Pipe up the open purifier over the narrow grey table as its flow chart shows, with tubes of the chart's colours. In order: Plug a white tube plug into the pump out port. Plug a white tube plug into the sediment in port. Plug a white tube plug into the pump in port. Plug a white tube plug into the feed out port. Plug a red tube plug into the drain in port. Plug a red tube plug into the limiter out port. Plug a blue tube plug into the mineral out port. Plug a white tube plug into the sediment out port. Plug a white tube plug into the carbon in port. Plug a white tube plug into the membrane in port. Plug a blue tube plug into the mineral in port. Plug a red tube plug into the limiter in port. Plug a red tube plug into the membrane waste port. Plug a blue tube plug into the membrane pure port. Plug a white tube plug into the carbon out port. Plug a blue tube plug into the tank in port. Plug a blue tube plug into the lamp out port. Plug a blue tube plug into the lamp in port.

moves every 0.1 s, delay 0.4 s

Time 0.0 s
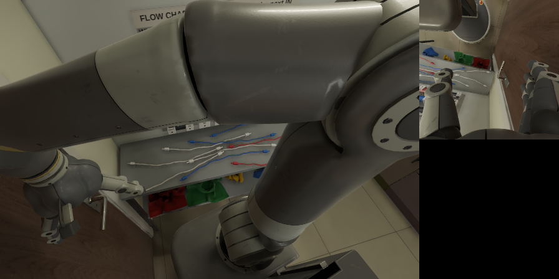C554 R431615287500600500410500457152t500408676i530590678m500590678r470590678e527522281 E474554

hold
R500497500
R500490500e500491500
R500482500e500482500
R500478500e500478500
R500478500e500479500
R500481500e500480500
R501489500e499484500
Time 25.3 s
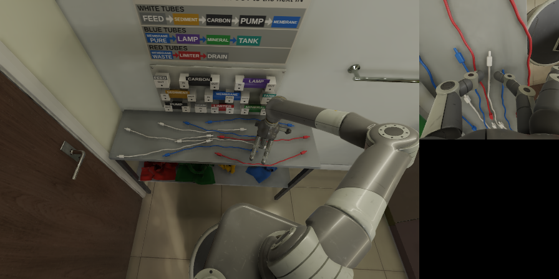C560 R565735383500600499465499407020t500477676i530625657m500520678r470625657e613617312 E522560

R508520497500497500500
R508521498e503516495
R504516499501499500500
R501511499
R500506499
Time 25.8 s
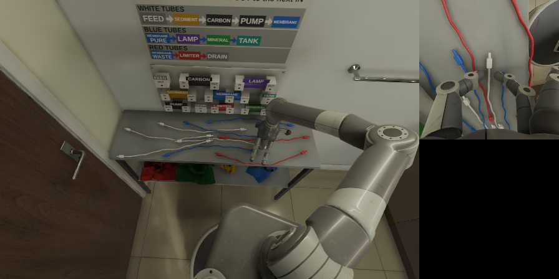C560 R566736383500600499465499406020t500477676i530625657m500520678r470625657e613618312 E522560

R499505499
hold
hold
Rt500501500m500498500
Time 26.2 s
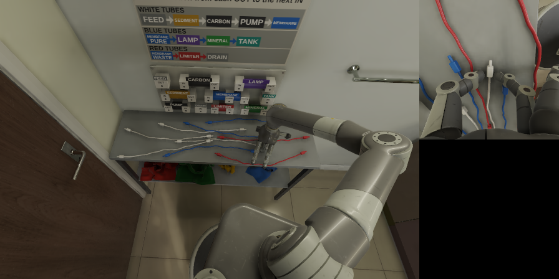C560 R568744383500600501467501405019t500478675i530625657m500520678r470625657e613624311 E522560

R499506499t500504499i500497503m500493498r500497503
Rt500507498i500492507m500489496r500492507
R499506499498499499500i500491508r500491508
Ri500491507m500494498r500491507
R498505497498500498500i500491507r500491507
R498505497497500498500i500492505r500492505
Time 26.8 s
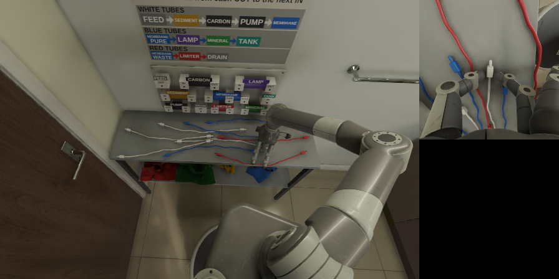C560 R568744383500600501467501405017t500478675i530624657m500519677r470624657e613624312 E522560

R498504498496499497500t500505499i500493505r500493505
R498503498492497496500
R498502499488495495500i500495503r500495503
R498502500487494492500i500499500m500495498r500499500
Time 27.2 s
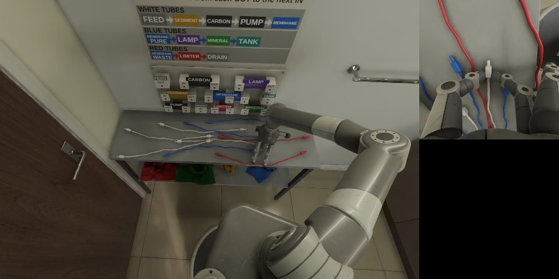C560 R568744383502600501468501405010t500480674i530615665m500514675r470615665e612624313 E522560

R497502500487493490500m500494498e466506527
R497502499489493488500i500498501r500498501
R497502498491492486500i500495503r500495503
R497503498492492485500i500494503r500494503
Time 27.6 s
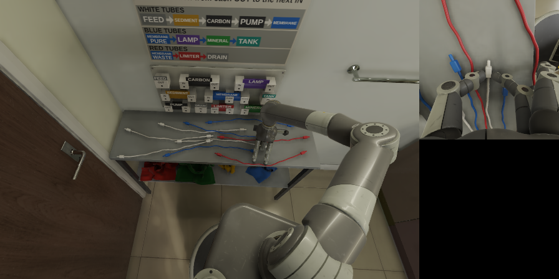C560 R568744383507600494471496405010t500481674i530608671m500514676r470608671e606623319 E522560

R497503499493491485500m500493498
R497503499493491485500
R497503498494491485500i500497501r500497501
R498503498495491486500i500496502m500492497r500496502e467511512
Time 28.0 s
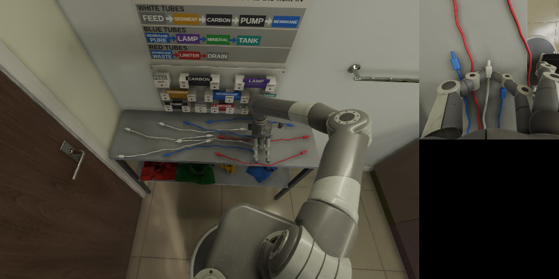C560 R567742383527594479480484403010t500481674i530604672m500514676r470604672e592622329 E522560

R498504498495491486500
R498504498495491485500
R498504498496491485500
R498504498496490485500
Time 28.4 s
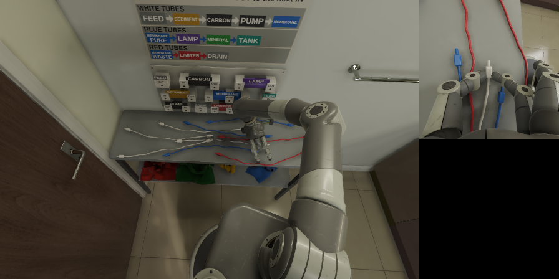C560 R567742383550583477489479403009t500482674i530599674m500515676r470599674e576623337 E522560

R498504498497490485500e472519502
R499505498500491485500e475517500
R499505497503491486500
R499506497504491486500
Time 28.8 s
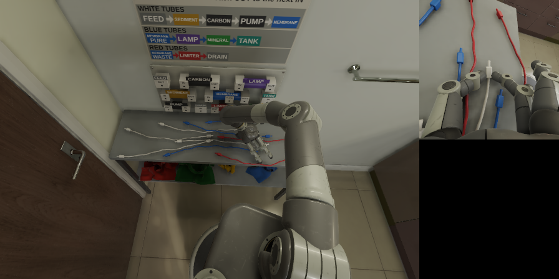C560 R566743383570569480497475403009t500482674i530596676m500515676r470596676e562628340 E522560

R499506498504491487500
R499504498502494492500
R500503499
Rt500504499i500499500m500492497r500499500
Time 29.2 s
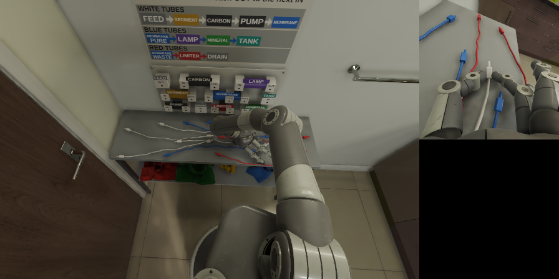C560 R566744383586551491505475403009t500482674i530596676m500515676r470596676e550634341 E522560

hold
R500501500t500506499i500501499m500489496r500501499
R500491499500501502500t500513495i500504498m500478490r500504498
R500478499501501505500t500518492i500503499m500470484r500503499
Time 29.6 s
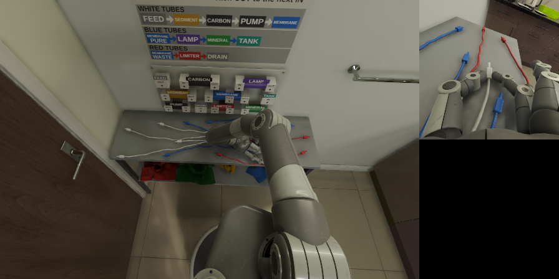C560 R566745383592540501511478403009t500483674i530596676m500515676r470596676e544638341 E522560

R499461500502501508500t500519491i500501500m500469484r500501500e525452505
R496450500503501509500t500520491i500498501r500498501e528442502
R492445501503500508500i500497501r500497501
R487446500502498506500r500497501e513446496
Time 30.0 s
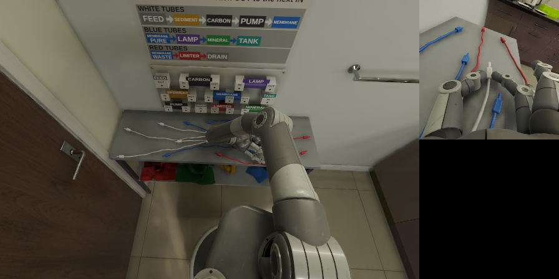C560 R566742382591542501511478403008t500483674i530597675m500514676r470597675e545636341 E522560

R482447500501497503500e506453494
R480448500501496502500e500457493
R480448500502496502500e498457491
R480448500502496502500e497458489
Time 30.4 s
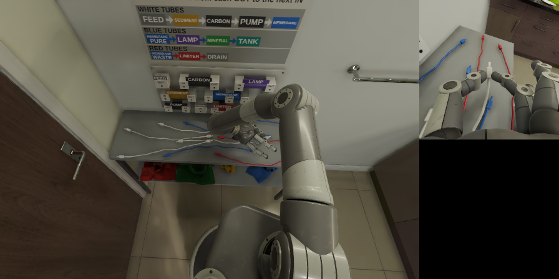C560 R562721383585553504514484402007t500484674i530595676m500514676r470596676e554612342 E522560

R480448500502496502500e497459487
R480449501501496502500e497461485
R480449501501496502500e497463484
R480449500502496502500e498464482
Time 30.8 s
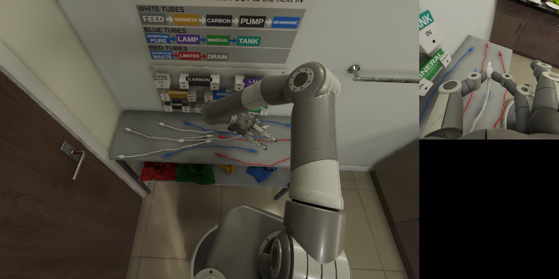C560 R554698383582557511522488403007t500484674i530595676m500514676r470595676e557591339 E522560

R480449500502496503500e498465481
R480449500501496503500e498467480
R478450498501495503500e498469479
R475453496500494503500e498472478
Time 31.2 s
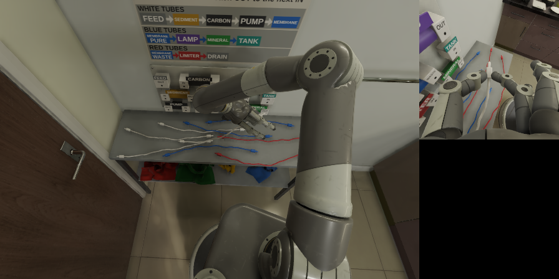C560 R545675383578559519529492405007t500484674i530595676m500514676r470595676e556573332 E522560

R472455493499493504500e498474478
R469457490499492505500e498475479
R465461486498490505500e498478480
R462465483497489505500e498482482
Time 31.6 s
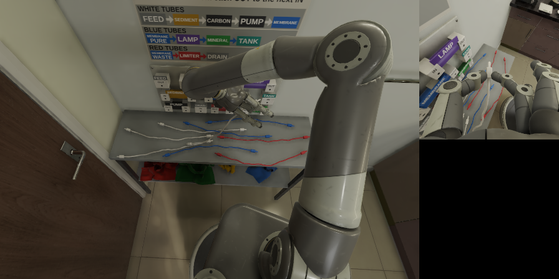C560 R535652383573563526537496407007t500484674i530595676m500514676r470595676e556558322 E522560

R460470481495489505500e497486484
R459474479494488506500e497488487
R457479478494488506500e496492491
R456483478495488506500e494496496
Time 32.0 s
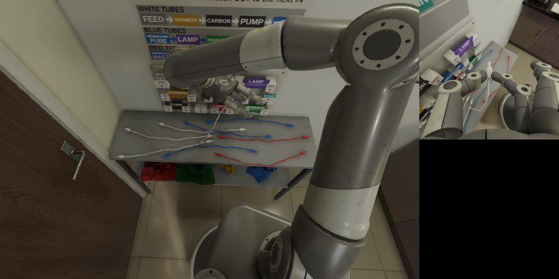C560 R522636379565568533548497412007t500484674i530595676m500514676r470595676e555547313 E522560

R453491479496488506500e491500501
R452500480497489506500e487503506
R452512482500492506500e483508512
R453521486503494507500e480512515
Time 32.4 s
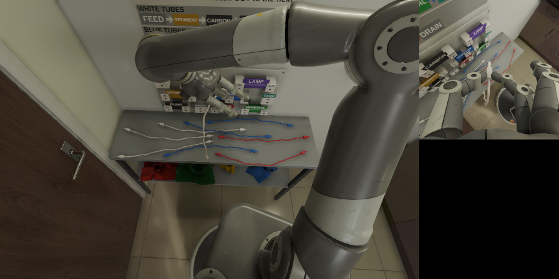C560 R500623368550577539566495425007t500484674i530595676m500514676r470595676e554541307 E522560

R457530490504496507500e478514517
R462537492506498507500e476517518
R466542495507499507500e475520518
R468544498507499507500e473523519
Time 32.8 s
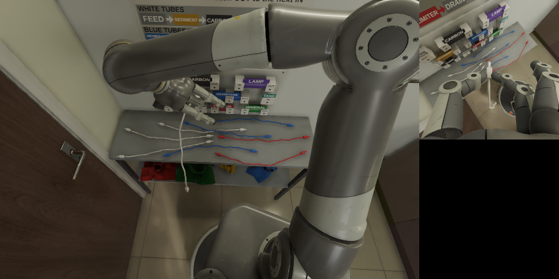C560 R481624361539581543576499435007t500484674i530595676m500514676r470595676e548543309 E522560

R470545503507499506500e473526520
R472547506506497505500e474531520
R475548511504495503500e478535520
R478547516503494502500e482538520
